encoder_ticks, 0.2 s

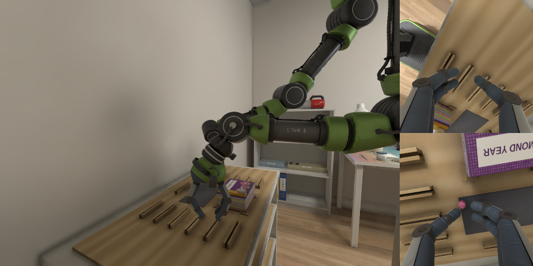R joints -29 32 42 -31 -94 -55, 562 -14 49, 1 5 -100, 5 100 5, 18, tips 0 -19 144, 12 16 145, -12 17 145. L joints 11 -11 104 -13 -56 -159, 447 316 90, -1 0 -100, 88 48 -1, 28, tips 0 23 146, 12 -22 147, -12 -22 147. Torso joints 764. Base. Camera 242 731 357, 48 -87 -11, -88 -48 -3
1721,2413,2524,1696,975,1424,18,0,-19,144,12,16,145,-12,17,145,2176,1924,3237,1895,1412,240,28,0,23,146,12,-22,147,-12,-22,147,764,0,0,2048

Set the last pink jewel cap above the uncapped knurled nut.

1713,2384,2576,1653,1003,1325,23,0,-21,145,12,20,146,-12,20,147,2176,1924,3237,1895,1413,240,28,0,23,145,12,-22,147,-12,-22,147,764,0,0,2048
